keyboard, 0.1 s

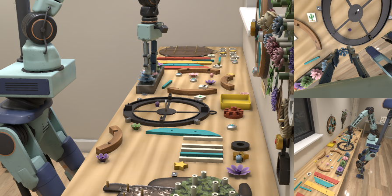R 4 427 1844, 0 100 -1, -53 0 -85, 34. Base. Camera 1368, -1 29 96, 100 3 0

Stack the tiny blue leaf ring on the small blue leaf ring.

> d1 r3 w22 e1 x2
